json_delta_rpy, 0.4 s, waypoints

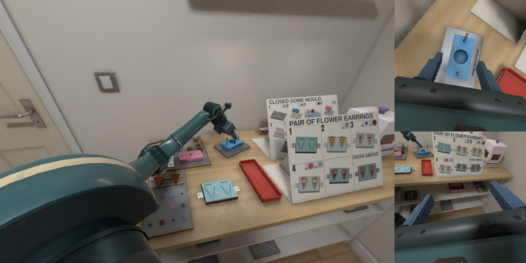R 299 -342 1127, 77 54 -34, 63 -67 38, 110. L 657 373 896, 61 -12 -79, -22 -98 -1, 67. Base. Head 44 31. Camera 94 63 1285, 62 60 -51, 70 -72 0

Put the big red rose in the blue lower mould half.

{"right": {"position": {"x": 0.2, "y": -0.2, "z": 0.1}}, "left": {"position": {"x": -135.0, "y": 85.9, "z": -19.3}, "rotation": {"roll": -0.3, "pitch": 0.2, "yaw": 8.1}, "grip": 0.40}, "head": {"pan": -0.1, "tilt": 0.0}}
